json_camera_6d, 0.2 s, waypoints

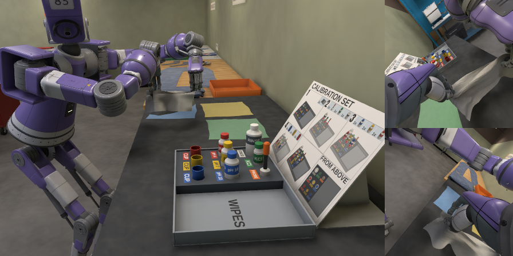R -177 -154 1284, 3 94 35, -5 -35 94, 0, tips 20 49 120, 19 61 124, 4 43 124, -13 49 121. L 4 -177 1284, 3 93 36, -5 -36 93, 0, tips 15 -46 123, 22 -50 126, 3 -45 124, -12 -47 122. Base. Camera 480, -3 -93 -36
{"right": {"position": [-0.177, -0.154, 1.284], "rotation": [-0.998, 0.051, -0.036, -0.052, -0.351, 0.935], "gripper": 0.000, "thumb": [0.020, 0.049, 0.120], "index": [0.019, 0.061, 0.124], "middle": [0.004, 0.043, 0.124], "ring": [-0.013, 0.049, 0.121]}, "left": {"position": [0.004, -0.177, 1.284], "rotation": [-0.998, 0.046, -0.039, -0.053, -0.356, 0.933], "gripper": 0.000, "thumb": [0.015, -0.046, 0.123], "index": [0.022, -0.050, 0.126], "middle": [0.003, -0.045, 0.124], "ring": [-0.012, -0.047, 0.122]}, "base": [0.000, 0.000, 0.000]}

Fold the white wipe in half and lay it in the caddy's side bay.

{"right": {"position": [-0.177, -0.160, 1.282], "rotation": [-0.998, 0.050, -0.036, -0.051, -0.351, 0.935], "gripper": 0.000, "thumb": [0.021, 0.075, 0.103], "index": [0.020, 0.041, 0.116], "middle": [0.005, 0.034, 0.118], "ring": [-0.013, 0.048, 0.121]}, "left": {"position": [0.005, -0.182, 1.281], "rotation": [-0.998, 0.046, -0.034, -0.048, -0.355, 0.934], "gripper": 0.000, "thumb": [0.021, -0.083, 0.099], "index": [0.017, -0.023, 0.111], "middle": [0.006, -0.035, 0.118], "ring": [-0.012, -0.047, 0.122]}, "base": [0.000, 0.000, 0.000]}
